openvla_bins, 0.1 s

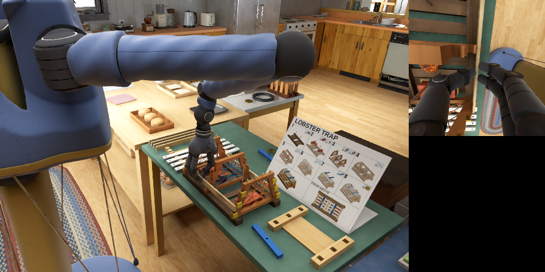R -16 159 1265, -6 92 39, -83 17 -53, 1, tips 0 -12 175, 15 11 177, -15 11 178. Camera 1575, 1 -89 -45

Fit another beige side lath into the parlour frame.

128 129 129 128 128 128 0 128 128 128 128 128 128 128 128 128
